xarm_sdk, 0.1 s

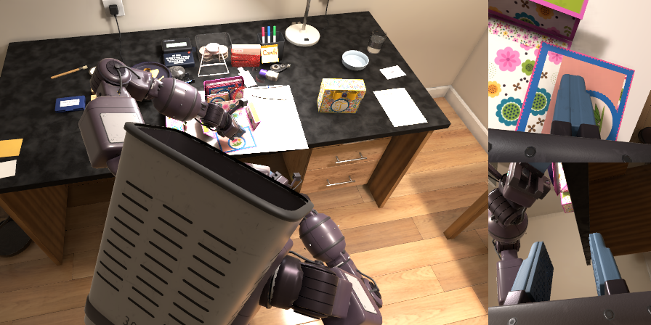R 614 95 754, 17 99 0, 0 0 -100, 40. L 729 256 774, 53 -35 -77, -55 -84 1, 0. Camera -81 -234 1843, 52 30 -80, 54 -84 4
right.set_servo_cartesian([614.0, 95.5, 753.5, -90.0, 0.1, -9.5])
right.set_gripper_position(362)
left.set_servo_cartesian([728.5, 255.7, 773.9, 179.4, -39.3, -32.7])
left.set_gripper_position(0)

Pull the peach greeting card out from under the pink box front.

right.set_servo_cartesian([614.0, 95.5, 753.6, -90.1, 0.1, -9.5])
left.set_servo_cartesian([725.6, 252.7, 771.9, 179.2, -39.1, -32.5])
